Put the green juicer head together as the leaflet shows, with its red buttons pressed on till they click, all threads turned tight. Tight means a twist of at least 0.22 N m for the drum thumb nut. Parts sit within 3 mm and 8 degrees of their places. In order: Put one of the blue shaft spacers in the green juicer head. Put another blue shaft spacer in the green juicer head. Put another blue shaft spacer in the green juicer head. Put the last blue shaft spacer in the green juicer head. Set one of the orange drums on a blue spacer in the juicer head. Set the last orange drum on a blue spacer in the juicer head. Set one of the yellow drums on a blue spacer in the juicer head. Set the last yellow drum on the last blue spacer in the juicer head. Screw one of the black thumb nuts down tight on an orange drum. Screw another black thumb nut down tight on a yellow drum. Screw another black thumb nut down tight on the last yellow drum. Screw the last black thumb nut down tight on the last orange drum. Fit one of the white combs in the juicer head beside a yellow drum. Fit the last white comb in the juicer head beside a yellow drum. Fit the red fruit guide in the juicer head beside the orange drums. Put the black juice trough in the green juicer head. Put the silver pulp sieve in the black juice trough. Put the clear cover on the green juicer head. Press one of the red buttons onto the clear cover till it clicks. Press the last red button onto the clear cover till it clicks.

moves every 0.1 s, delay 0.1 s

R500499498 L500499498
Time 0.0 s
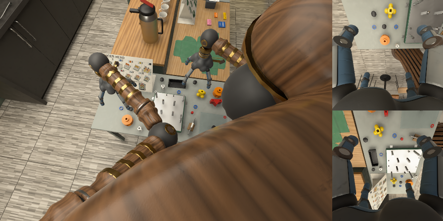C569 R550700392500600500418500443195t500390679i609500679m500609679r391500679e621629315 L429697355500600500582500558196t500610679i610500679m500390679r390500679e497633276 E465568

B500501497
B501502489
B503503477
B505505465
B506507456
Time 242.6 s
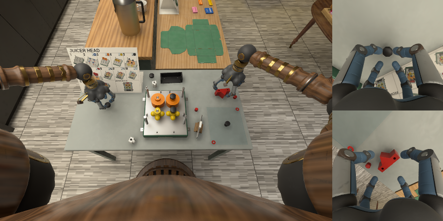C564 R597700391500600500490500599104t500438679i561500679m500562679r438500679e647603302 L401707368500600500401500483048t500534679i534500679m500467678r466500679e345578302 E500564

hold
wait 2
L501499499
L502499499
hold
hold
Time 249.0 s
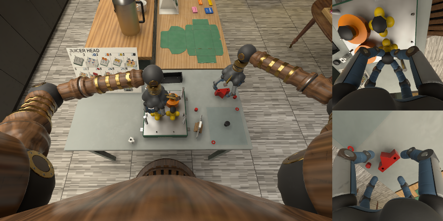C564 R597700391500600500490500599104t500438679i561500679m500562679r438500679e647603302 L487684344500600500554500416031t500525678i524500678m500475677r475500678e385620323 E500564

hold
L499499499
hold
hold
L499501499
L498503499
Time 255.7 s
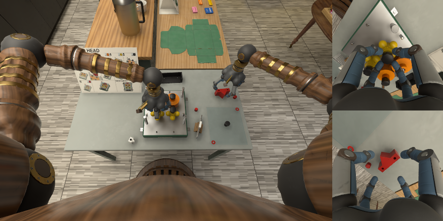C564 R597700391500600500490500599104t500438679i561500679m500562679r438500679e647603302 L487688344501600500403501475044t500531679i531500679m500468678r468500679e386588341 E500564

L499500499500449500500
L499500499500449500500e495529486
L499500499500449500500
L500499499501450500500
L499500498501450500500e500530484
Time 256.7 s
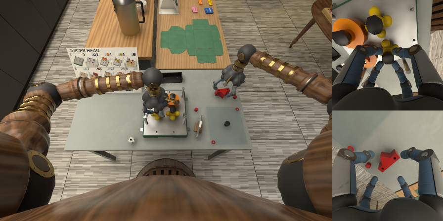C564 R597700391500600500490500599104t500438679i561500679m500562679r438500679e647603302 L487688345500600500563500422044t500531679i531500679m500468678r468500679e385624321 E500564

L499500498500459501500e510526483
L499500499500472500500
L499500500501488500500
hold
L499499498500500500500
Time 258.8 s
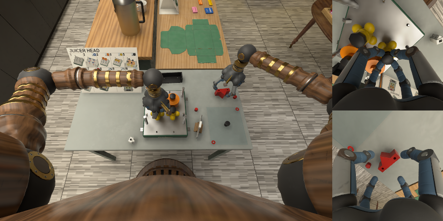C564 R597700391500600500490500599104t500438679i561500679m500562679r438500679e647603302 L487689344500600501468501405031t500525679i525500678m501475678r475500679e384603334 E500564

L500499500500550499500
L500499500500550499500
L500499500500551500500e507470515
L500499500500551500500
L500499500500551500500e510469514
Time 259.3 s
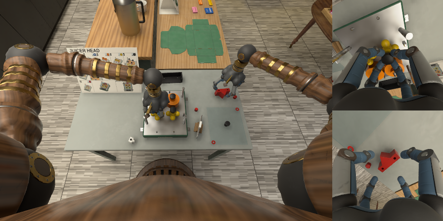C564 R597700391500600500490500599104t500438679i561500679m500562679r438500679e647603302 L487689344500600500403500474031t500525679i525500678m501475678r475500679e388586342 E500564

L500498500500551499500i484499492r518501491
L500499499500550499500
L500499499500550500500e512476510
L500499499500549500500
L500499499500548500500e513475509
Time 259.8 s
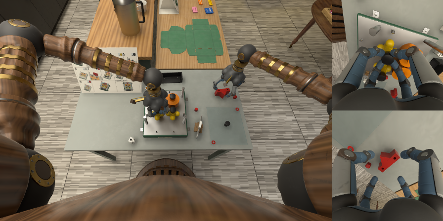C564 R597700391500600500490500599104t500438679i561500679m500562679r438500679e647603302 L487689344500600500424500565031t500525679i525500678m501475678r475500679e394572347 E500564

L500499499500548500500
L500499499500549500500
L500498499499549499500e514479506
L500499499499548499500
L500499499500548500500
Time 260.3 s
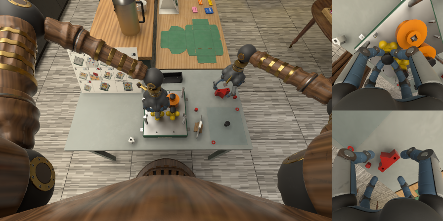C564 R597700391500600500490500599104t500438679i561500679m500562679r438500679e647603302 L487689344500600499516501599031t500524678i525500678m501474678r475500679e401560351 E500564

L499499498500548500500e515480505
L499499499500549500500
L499499499500549500500
L499499499500545500500e514485503
L499499499500538500500
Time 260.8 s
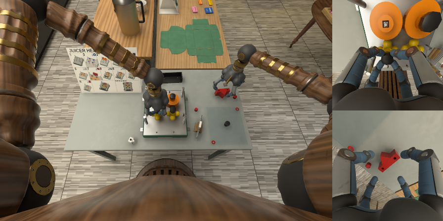C564 R597700390500600500490500599104t500438679i561500679m500562679r438500679e647603302 L487689344499600500584501554031t500524678i525500678m500474678r475500679e409550353 E500564

L499499499500525500500i483500491m498516492r518502491
L499499499500510500500
L499499499500502500500
hold
hold
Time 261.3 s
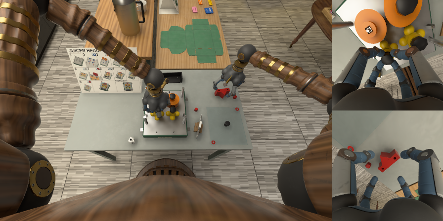C564 R597700390500600500490500599104t500438679i561500679m500562679r438500679e647603302 L487689344499600500597501526031t500524678i525499678m500474678r475500679e411548354 E500564

L499499499500498500500t500494497i491500496m499508496r510501495
L498499499500496500500t500501500i499500500m500501500r501500500
L498499499500489500500i501500500m500499500r499500500e499501500
L499499499500480500500t500501500i502500500m500498500r499500500
L499499499500468500500t500501499i502499499m500498499r498500499
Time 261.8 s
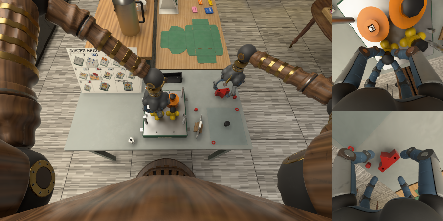C564 R597700391500600500490500599104t500438679i561500679m500562679r438500679e646603302 L487689344499600500591501542034t500526679i526500679m500473678r473500680e410549354 E500564

L499500498501458500500t500503500i503499500m500497500r498501500
L498500499501454500500t500504500i504499500m500496500r496501500e486518497
L499500499500452500500t500503500i503500500m500498500
L499499499500451500500m499500500r498500500e486518496
L499499498500452500500t500501500r498500500
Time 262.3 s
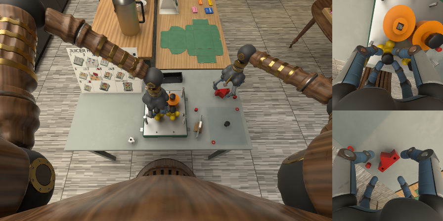C564 R597700391500600500490500599104t500438679i561500679m500562679r438500679e647603302 L487689344499600499525501597042t500530678i530499678m500469678r469501679e402558351 E500564

L500500499501452500500i501501501m500500501
L499500499501452500500m500499501e486522494
L499500499500452500500t500501501
L499500498500451500500t500501500r500499500e488523493
L499500499500451500500
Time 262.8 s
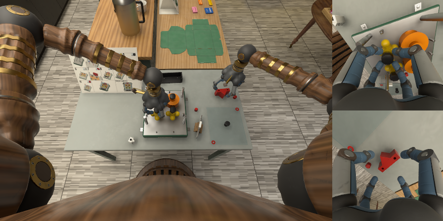C564 R597700391500600500490500599104t500438679i561500679m500562679r438500679e647603302 L487689344500600499437501577043t500531679i531500679m500469679r468500679e394571348 E500564

L499499499500452500500e489522492
L499500499500452500500
L499500499501451500500e491524491
L499500499501450500500
L499499499500450500500
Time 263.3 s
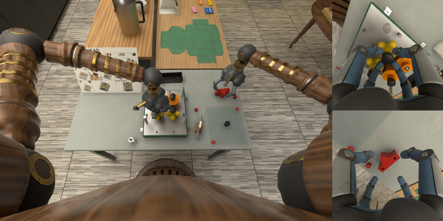C564 R597700391500600500490500599104t500438679i561500679m500562679r438500679e647603302 L487688344501600500400501494043t500532679i531500679m500469679r468500679e388584342 E500564

L499500498500450500500e493528488
L499500499500449500500
L500500499500449500500e496528487
L499499499501450500500
L499499499501450500500
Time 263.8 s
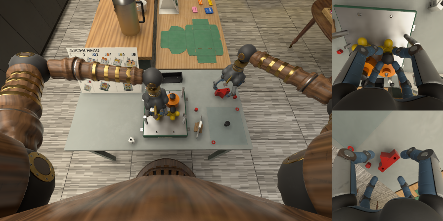C564 R597700391500600500490500599104t500438679i561500679m500562679r438500679e647603302 L487688344501600501458501409043t500532679i531500679m500469679r468500679e384600335 E500564

L499500499500449500500e500532483
L499500499500449500500
L499500498500448500500e503533481
L500500499500447500500
L500500499501447501500e508535479
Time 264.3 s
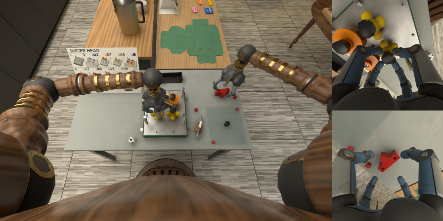C564 R597700391500600500490500599104t500438679i561500679m500562679r438500679e647603302 L487688344500600500546500411043t500532679i531500679m500469679r468500679e384619323 E500564

L499500499501451501500
L499500499501459500500e508526482
L499500499500472500500
L499499499500488500500
hold
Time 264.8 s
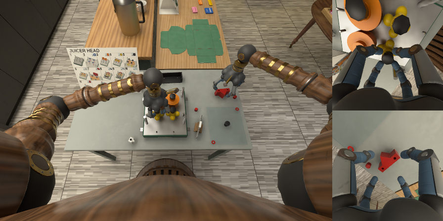C564 R597700391500600500490500599104t500438679i561500679m500562679r438500679e647603302 L487689344500600500590500456043t500532679i531500679m500469679r468500679e388632315 E500564

hold
L499500498
L499500498500501500500t500496500i494500500m500505500r506500500
L499499499500503500500
L499499499500505500500t500496501i494500500m500505500r506500500
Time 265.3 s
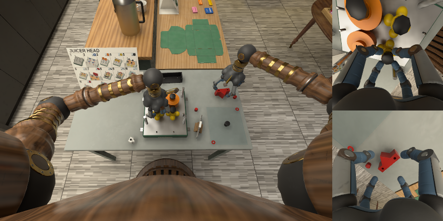C564 R597700391500600500490500599104t500438679i561500679m500562679r438500679e647603302 L487689344500600500589500454038t500529679i528500679m500472679r471500679e388631315 E500564

L499500499501506500500t500496500i494500499m500506499r506500499
L499500499501510500500t500495500i499500499m500506500r502500499
L499500499500516500500t500497499i495500498m501504499r505500498e497487511
L499500499500526500500t500493496i488500494m501510494r512500494
L499500499500537500500t500489494i481500491m500517490r518500491
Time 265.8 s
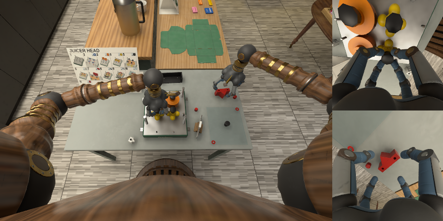C564 R597700391500600500490500599104t500438679i561500679m500562679r438500679e647603302 L487689344499600501567501426032t500526679i525500679m500475679r474500679e386625320 E500564

L499499499499546500500t500488493i481500490m500518490r519500490e495468522
L500499499499550500500t500489494
L499499499500552499500e497465521
L499498499500552499500
L499499499500551500500m501517491e501466519
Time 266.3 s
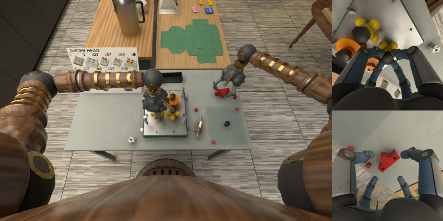C564 R597700391500600500490500599104t500438679i561500679m500562679r438500679e647603302 L487689344500600501477501403031t500525678i525500679m500475678r475500679e384607331 E500564

L499499499500550500500
L500498499499550500500
L500498499499550500500e507469517
L499499499500551500500
L499499498500551499500e507471513
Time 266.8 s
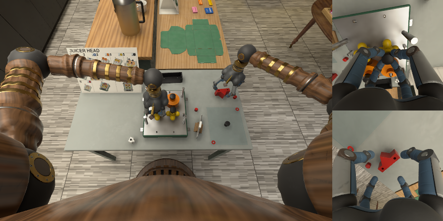C564 R597700391500600500490500599104t500438679i561500679m500562679r438500679e647603302 L487689344500600500410500456031t500526678i525500679m500475678r475500679e387590340 E500564

L499498498500550500500
L499498499500550500500
L499499499499551500500e510474511
L499499499500550500500e512473511
L499498499500549500500
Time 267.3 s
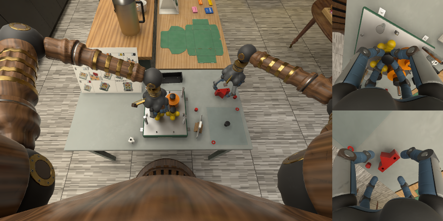C564 R597700391500600500490500599104t500438679i561500679m500562679r438500679e647603302 L487689344500600500418500557031t500526678i525500679m500475678r475500679e392575346 E500564

L499498499500549500500e513475509
L499499499500549500500
L499499499500548500500
L499498499500548500500e513480506
L499499499500548500500
